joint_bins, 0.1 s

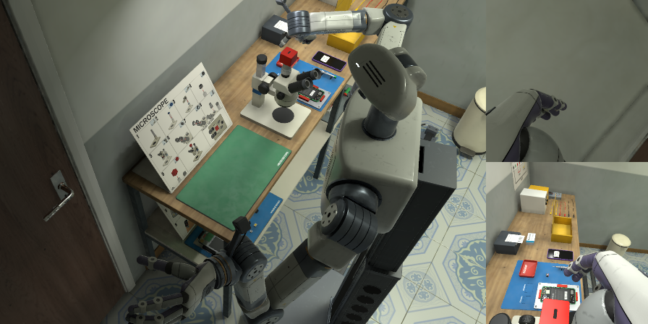R joints 96 100 -91 129 51 -114 151, 350 -568 1216, 39 -25 -89, -54 -84 0, 83, tips 15 -2 124, 23 96 126, 7 96 125, -10 40 66, -21 39 59. L joints 25 19 35 142 -15 -63 82, 416 523 1480, 95 27 17, 32 -88 -35, 96, tips 15 12 123, 21 -106 124, 4 -106 125, -13 -107 122, -28 -104 102. Torso joints 862. Base. Camera 187 784 2241, 14 -59 -79, -96 -27 4

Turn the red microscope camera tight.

135 134 125 138 120 132 126 221 128 128 128 128 128 128 128 128 128 128 128 128 128 128 128 128 128 128 128 128 128 128 255 128 128 128 128 128 128 128 128 128 128 128 128 128 128 128 128 128 128 128
